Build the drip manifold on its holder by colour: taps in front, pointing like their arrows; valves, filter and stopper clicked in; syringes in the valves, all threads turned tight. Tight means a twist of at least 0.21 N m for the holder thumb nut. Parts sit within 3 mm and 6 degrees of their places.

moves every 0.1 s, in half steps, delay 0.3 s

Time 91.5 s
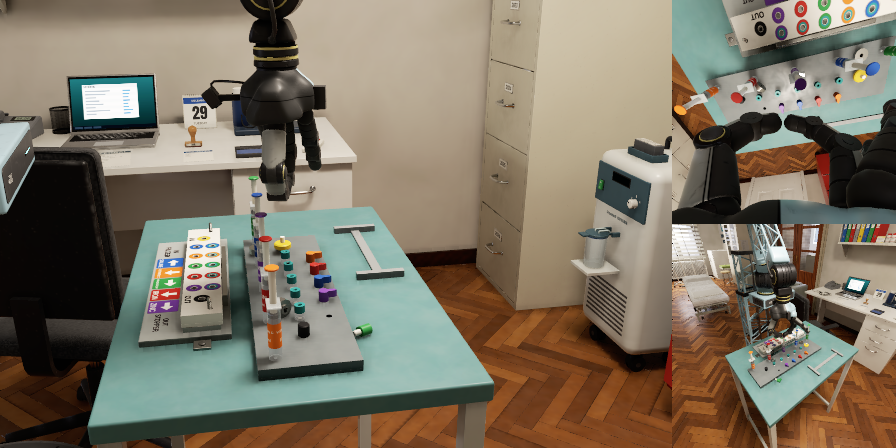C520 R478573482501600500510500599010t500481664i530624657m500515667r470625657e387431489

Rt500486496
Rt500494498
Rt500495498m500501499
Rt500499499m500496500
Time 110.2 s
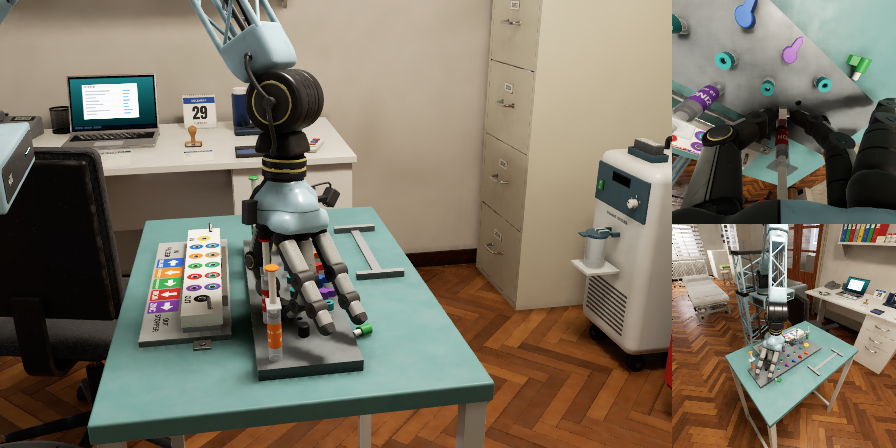C520 R477607467495599491568497427015t500479676i530621660m500518678r470625657e418447507

Rt500504498i500501499m500492496r500498502
Rt500507497i500497502m500488494r500493506
Ri500493505r500491508
Rt500508497i500493505m500488495r500491507
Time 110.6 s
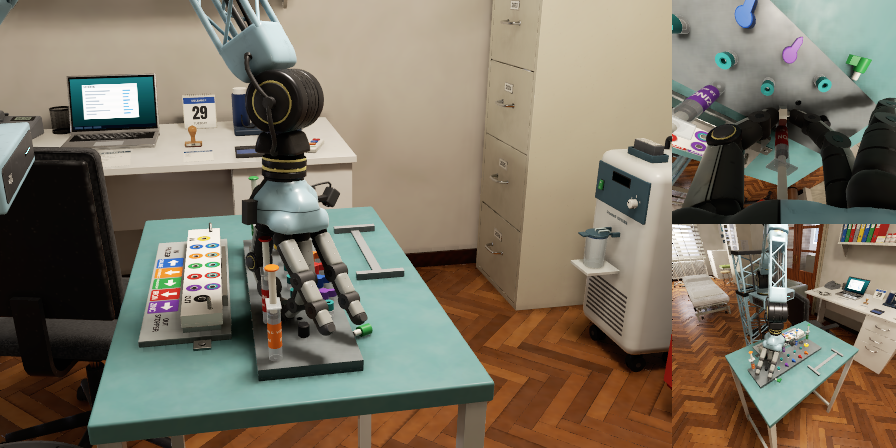C520 R477607467495599491568497427010t500482676i530621660m500515679r470625657e417447507

Ri500496503r500491506
Ri500499500r500493505
R501498502i500501499
R503494503
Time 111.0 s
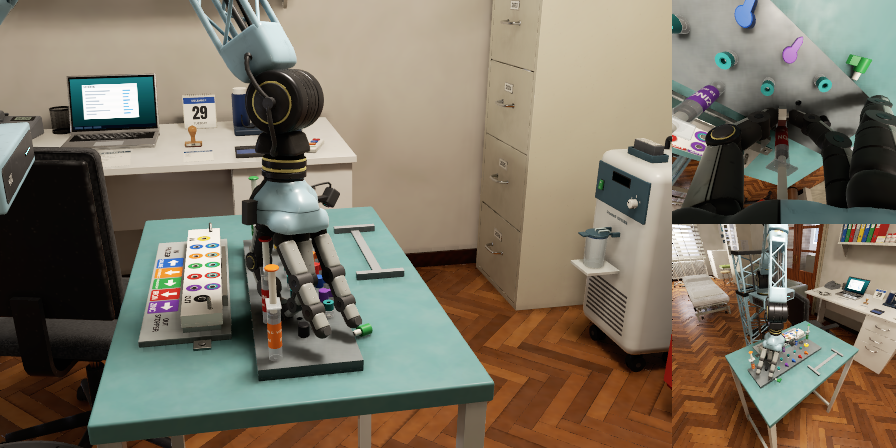C520 R477607467495599491568497427009t500482676i530610669m500514678r470616665e418447507

R506490504
R506486504
R506482504
R507478506
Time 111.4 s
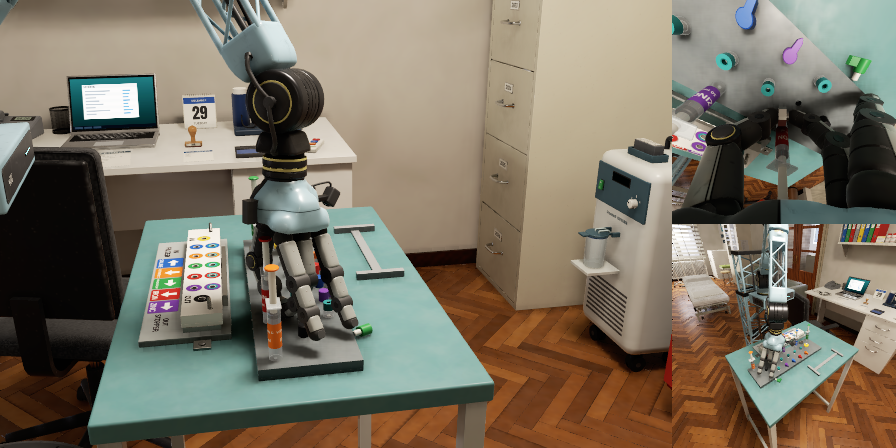C520 R478606467495599491568497427008t500482676i530604673m500514678r470606672e417447507

R507476508
R505476507
R504482505
R503488501
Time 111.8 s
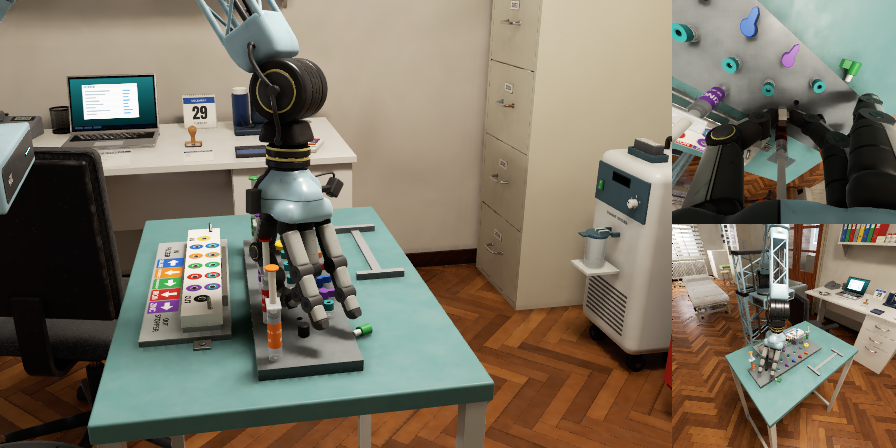C520 R479602468495599491568497427008t500482676i530603673m500514678r470606672e415445509

R503494501501500502500
R500498500
hold
hold
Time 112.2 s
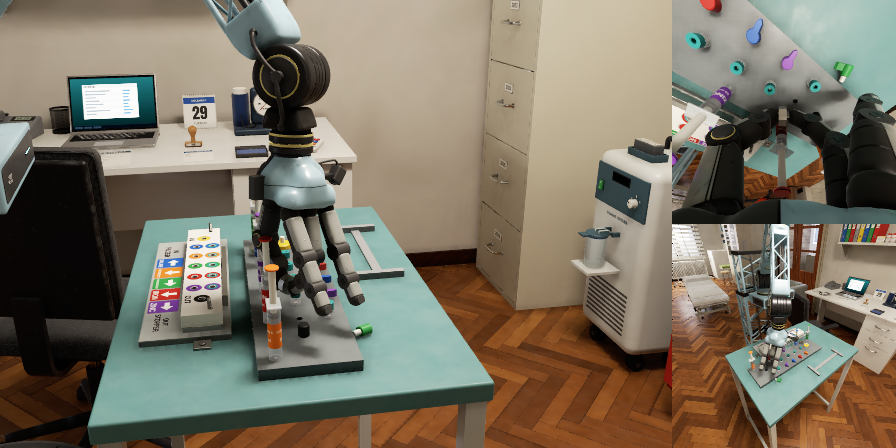C520 R480599469495599491568497427008t500482676i530603673m500514678r470606672e414444509

hold
R500488500
R498474501
R497444503
R493418511500504500500
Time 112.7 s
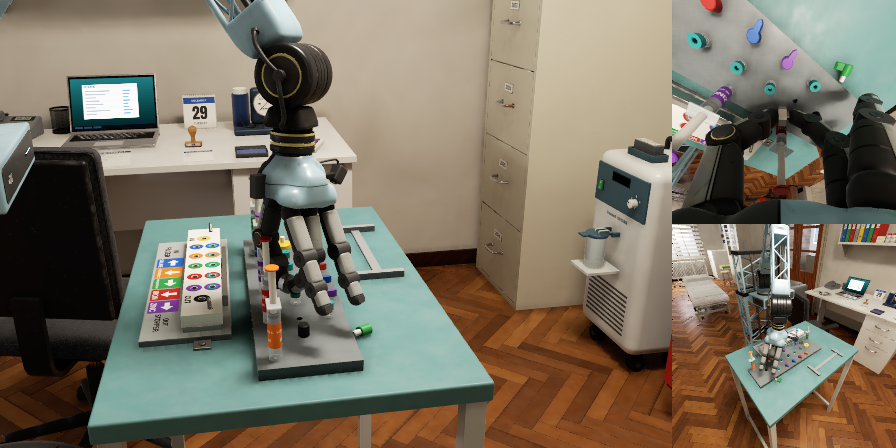C520 R480599469494599491568498427008t500482676i530603673m500514678r470606672e414444509

R478398534501518497500
R456396559505532496500
R439408583507544495500
R430428597507552495500
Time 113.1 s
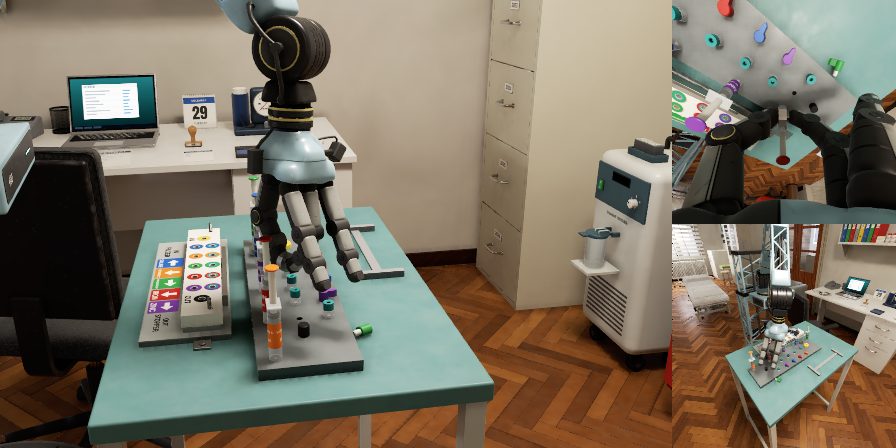C520 R479588470495599491567497426008t500482676i530603673m500514678r470606672e408439511

R426464605506554493500
R427496606506548493500
R427532606505534496500
R429562606504520499500
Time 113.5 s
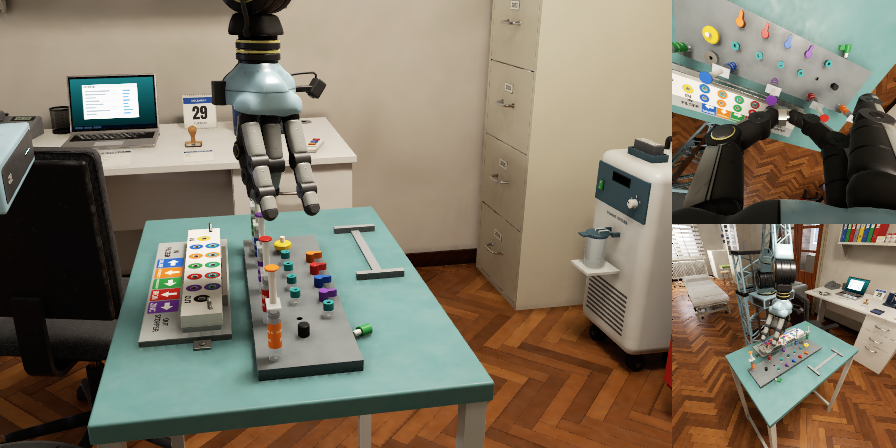C520 R468569486497600496542498409008t500482676i530603673m500514678r470606672e387426520

R428588604
R431600601501502502500
R442598584
R456586564
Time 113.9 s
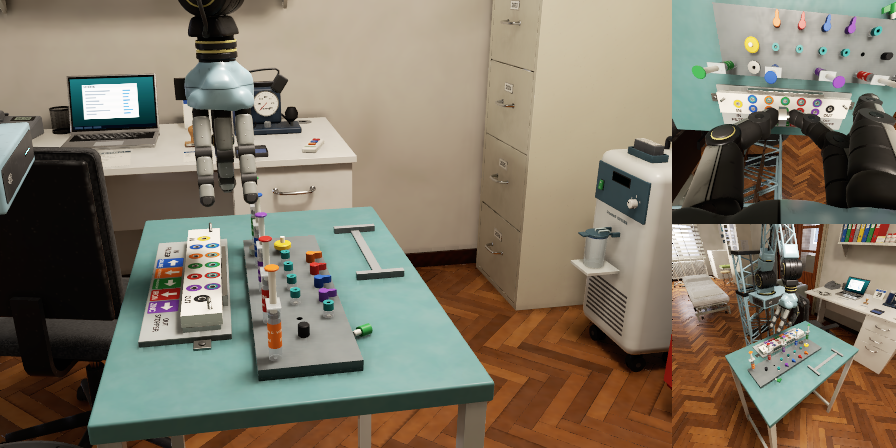C520 R452574509501600499517499401008t500482676i530603673m500514678r470606672e375421527

R475556535
R490530512
R499510503
hold
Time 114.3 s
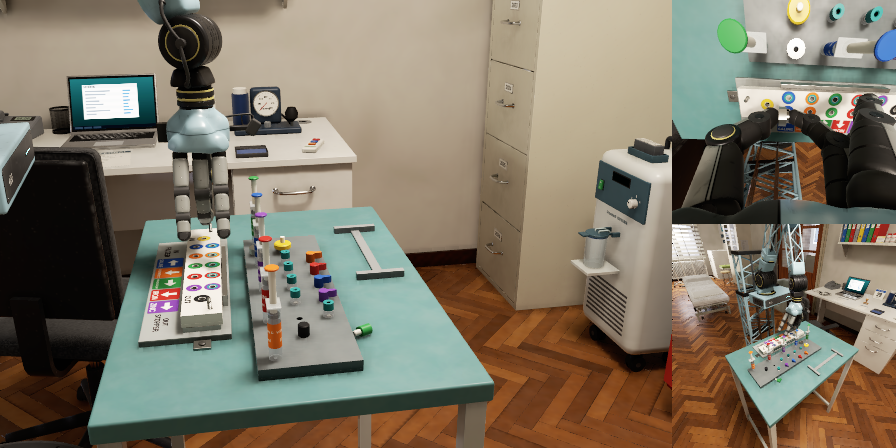C520 R440594526500600499516499401008t500482676i530603673m500514678r470606672e384425534

hold
hold
hold
R499506498502500499500
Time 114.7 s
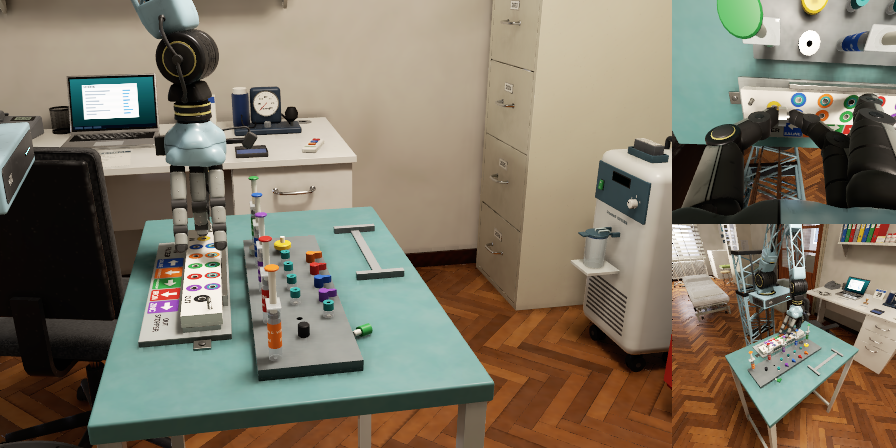C520 R439598528500600499516499401008t500482676i530603673m500514678r470606672e387426535

R499512498
R499514498
R500514500
R500510500
R502506499
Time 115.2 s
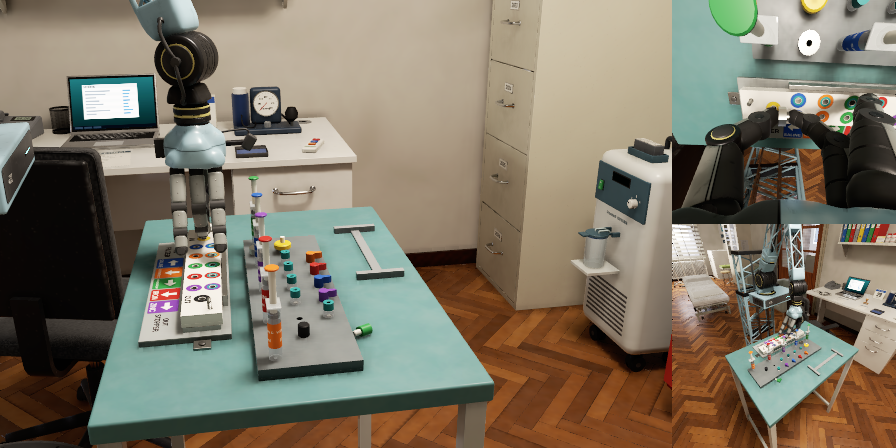C520 R439600528500600500516500401008t500482676i530603673m500514678r470606672e388427534

R500502500
Rt500506498i500504498m500492497r500501499
Rt500502499i500501499m500497499r500501500
Rt500499500i500499500m500501500
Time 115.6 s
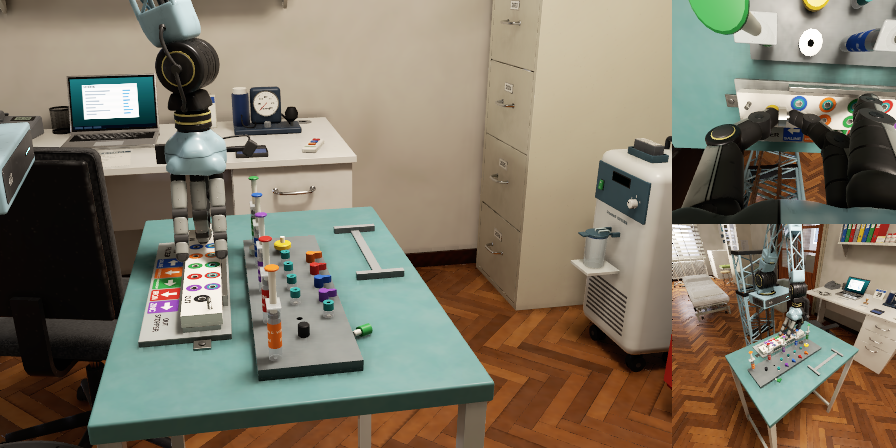C520 R439602528500600500516500401008t500482676i530603673m500514678r470606672e390428534

Ri500499501r500502499
Rt500499500i500496502
R500502500t500499500m500501500r500499501
Rt500497500i500501500m500504500r500502499
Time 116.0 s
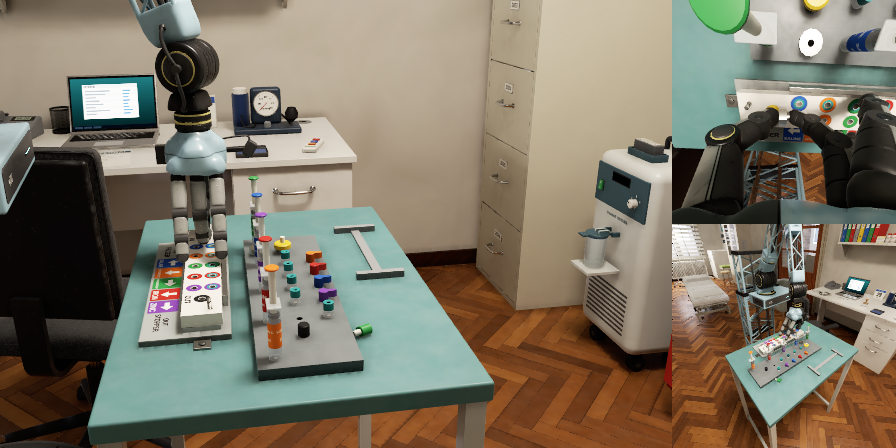C520 R439602528500600500516500401010t500482676i530604673m500515678r470605672e390428534

Rt500492500i500509495m500508500r500507495
Rt500487500i500516489m500510500r500512491
Rt500483500i500515489m500511500r500512491
Rt500483499i500509493m500509500r500510492
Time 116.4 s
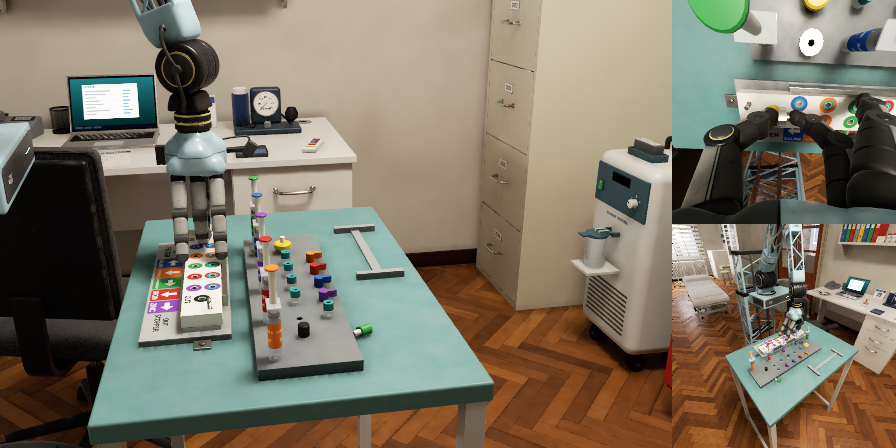C520 R439602528500600500516500401013t500480676i530601674m500517678r470606671e391428534

Rt500493500i500507494r500508493
Rt500501500i500505496
Ri500505496m500502500r500505496
Rm500502500
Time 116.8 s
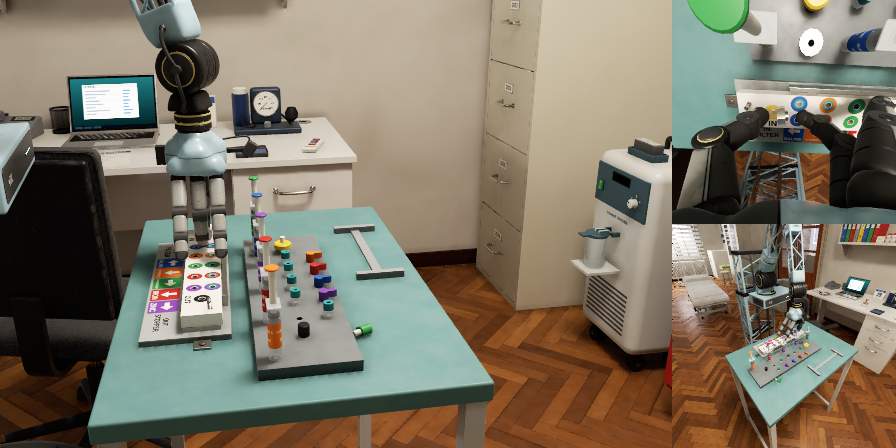C520 R439602528500600500516500401040t500465676i530614666m500528678r470620662e391428534

Rt500502500i500505496r500503497
R500498500i500505496m500501500
R501494497i500505496
R500492496i500505495m500499500
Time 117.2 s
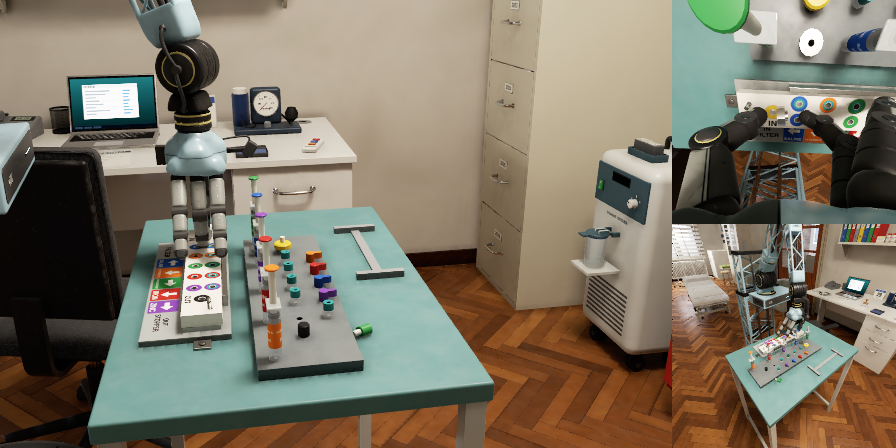C520 R439602528500600500516500401043t500465676i530617664m500531678r470624658e391428534

R500492494
R500492494
R502492495
R502492495
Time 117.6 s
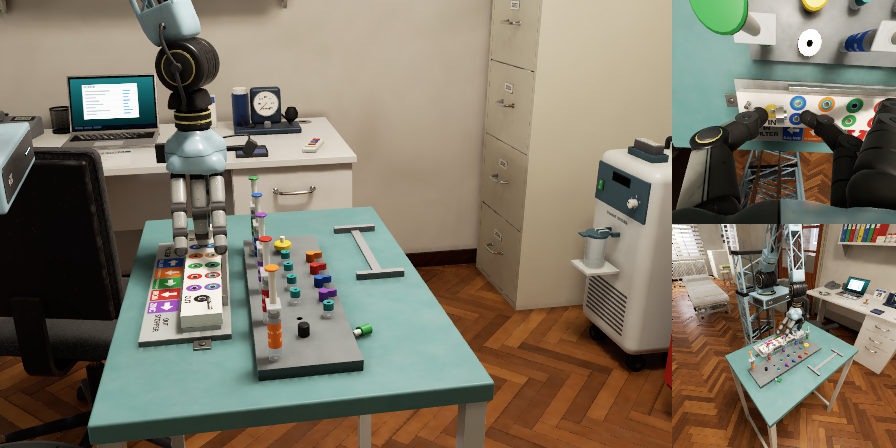C520 R439601527500600500516500401043t500466676i530622660m500532678r470624657e390428534

R502496495
R500498494
R502500493
R501500491
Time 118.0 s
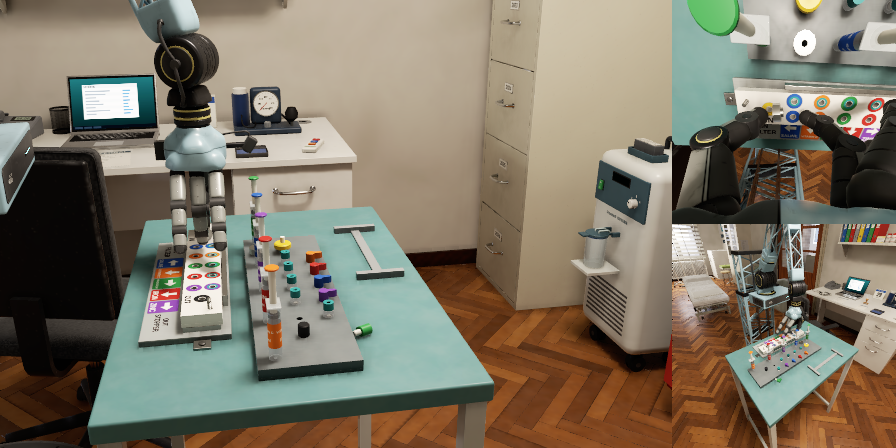C520 R439600526500600500516500401042t500466676i530624657m500531678r470624657e388427533

R500500489
R502498489
R502498489
R503500490
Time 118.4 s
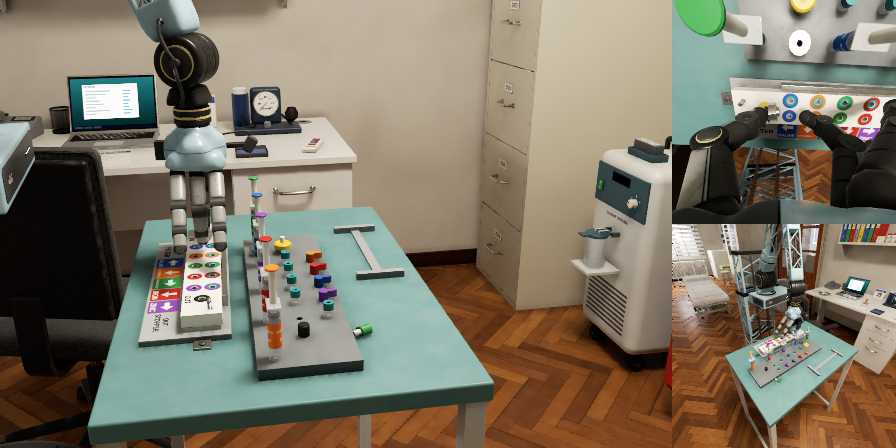C520 R439600524500600500516500401042t500466676i530624657m500531678r470624657e388427532

R501500491
R502500493
R500496496
R500492500
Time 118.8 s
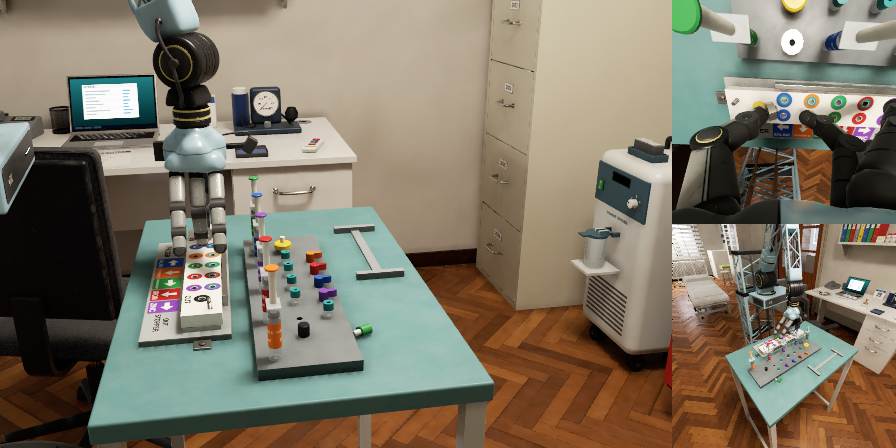C520 R440599522500600500516500401042t500466676i530624657m500531678r470624657e389427531

R498490507
R498492511t500501500m500498500
R497494510m500499500
R498498507t500503500i500498502m500495499r500498502
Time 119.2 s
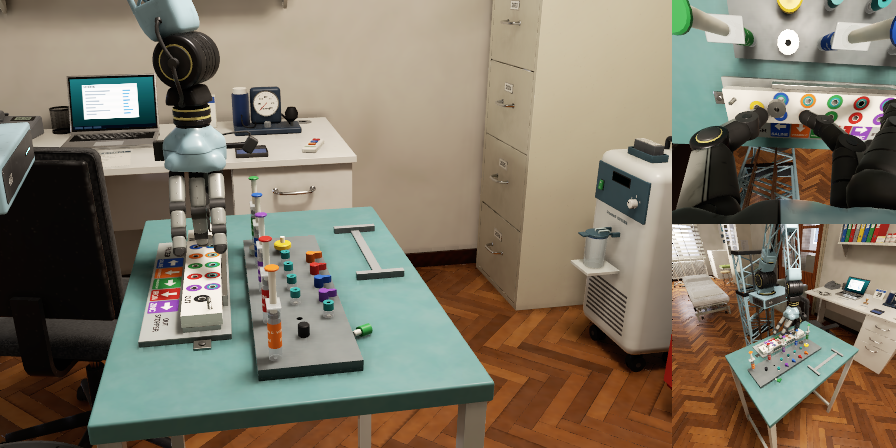C520 R440599521500600500516500401042t500466676i530624657m500531678r470624657e388426531

Rt500501500i500501500m500499500r500501500
R501500502
Rt500503499i500499501m500496499r500499501
Rt500501500i500499500m500499500r500499500
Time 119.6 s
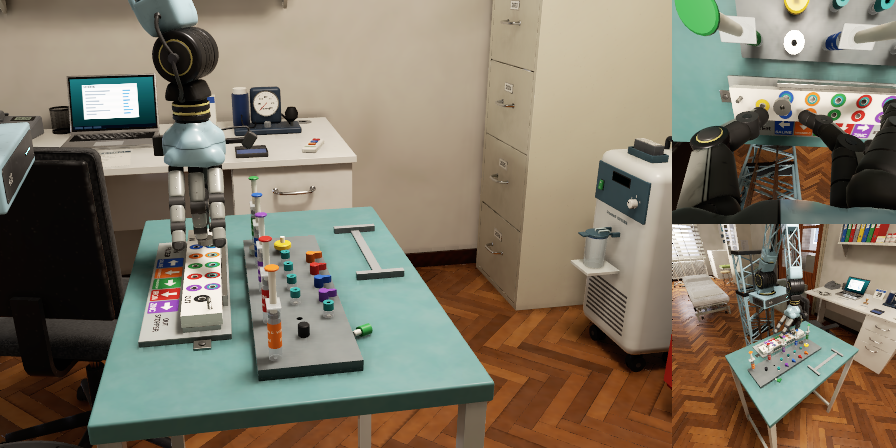C520 R439597523500600500516500401039t500467676i530624657m500530678r470624657e386426532

Rt500501500i500499500m500498500
Rt500504500i500497502m500495499r500499500
Rt500499500i500501499m500500501r500504497
Rt500500501i500501500m500502501
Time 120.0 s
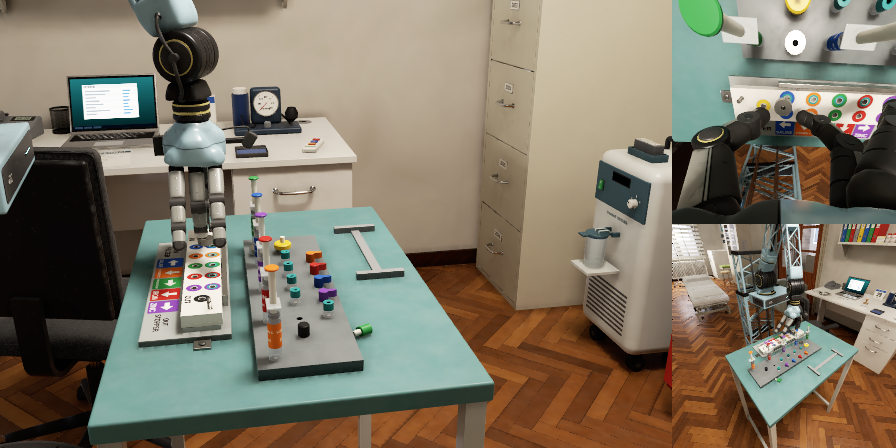C520 R439597524500600500516500401034t500469675i530624658m500527677r470623658e386426532

R500500500500498500500r500508493
R502502499500490500500i500501500m500502500r500505496e504500488
R503504501500482500500r500502498
R503510501501482502500
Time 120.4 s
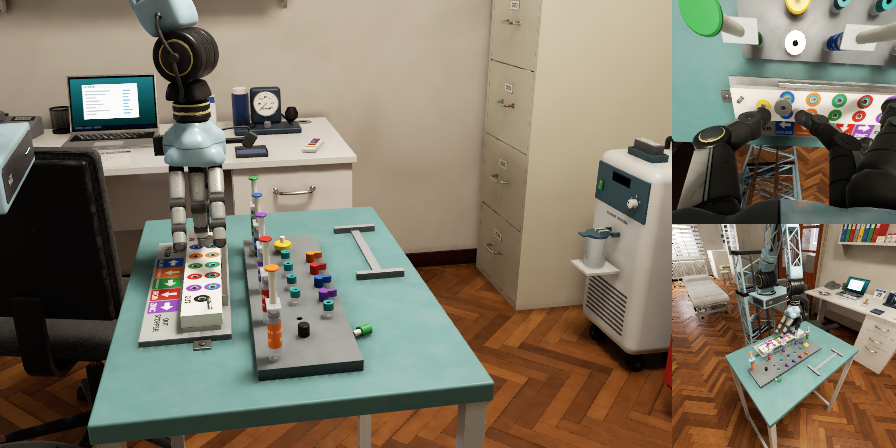C520 R439597524500600500516500401033t500470676i530624657m500526678r470621661e386426532

R503516501501484502500
R502518499i500501499
R500518500
R498512501
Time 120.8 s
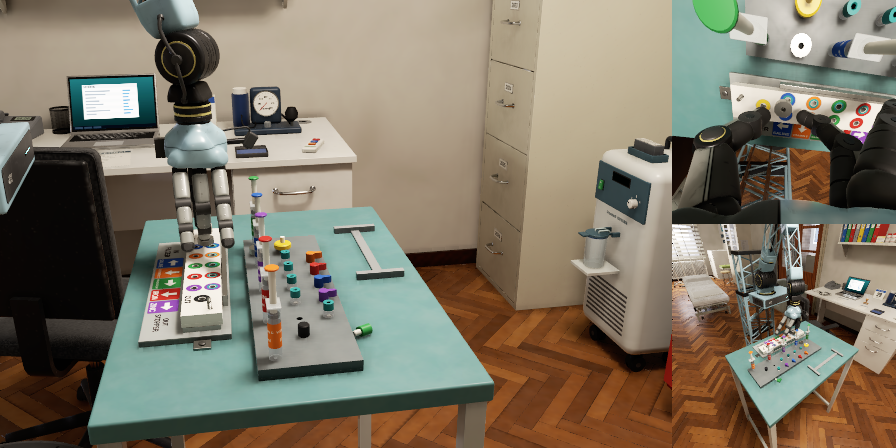C520 R440598524500600500526500403035t500469676i530624658m500528678r470625657e388426530

R498506501i500502498
R499502498
Rt500503500m500498500
Rt500506500i500502498m500495500
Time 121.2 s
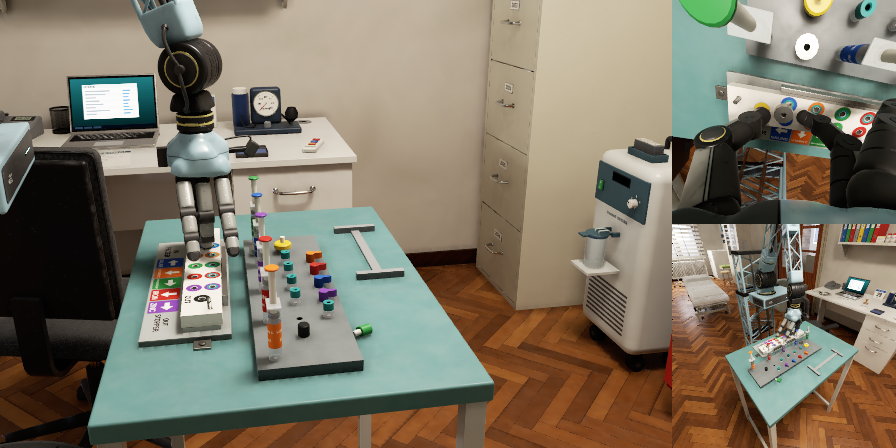C520 R440602524499600500529501404035t500469676i530623658m500528678r470625657e392428530

hold
Rt500506500i500502498m500495500
Rt500506500m500495500
Rt500502500m500499500
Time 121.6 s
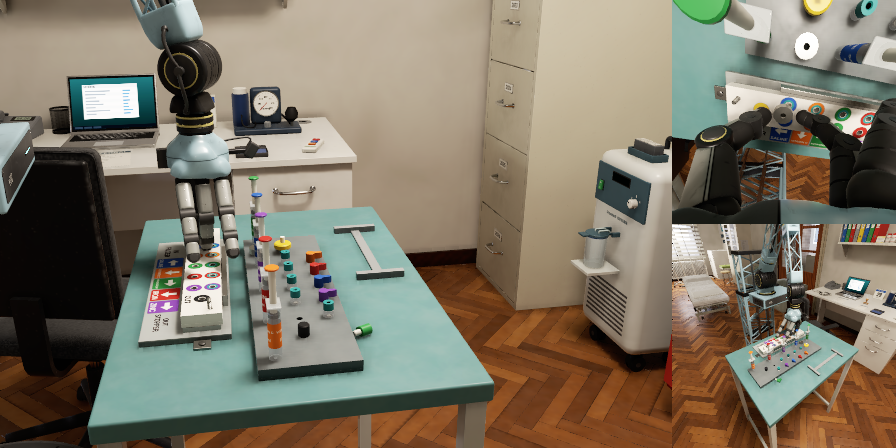C520 R440602524499600500529501404031t500472676i530623659m500526678r470625657e392428529

Rt500504498i500501499m500495498r500498502
Rt500505498i500497502m500492497r500493506
Ri500494505
Rt500506498i500494505m500491497r500492506
